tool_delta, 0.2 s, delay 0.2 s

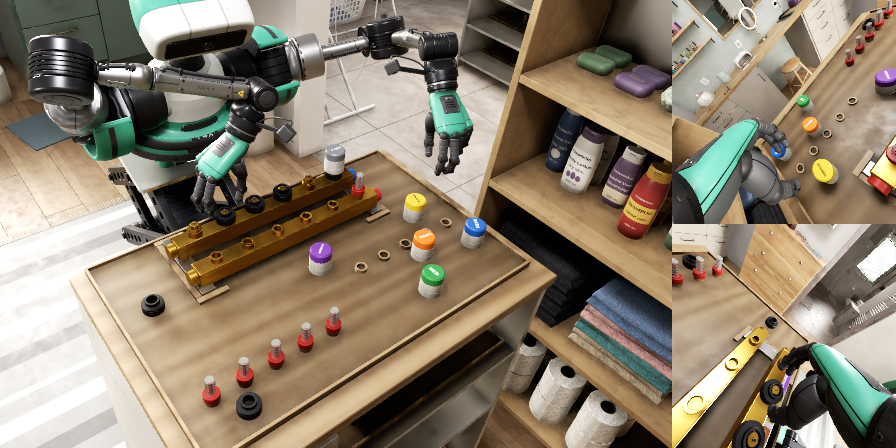R -170 740 889, 0 100 0, -73 0 -68, 53, tips 15 13 124, 24 81 125, 7 81 126, -10 40 66, -22 40 58. L 246 684 990, -1 100 0, -30 0 95, 47, tips 15 -16 124, 24 -78 125, 6 -78 125, -10 -40 66, -21 -39 59. Base. Camera 1707, 4 66 75, 100 -6 0

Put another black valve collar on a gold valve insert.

R517551484500500464501t500500500i500500500m500500500r500500500l501500501 L500500500500500500501t500500500i500500500m500499500r500500500l500500500 B500500500
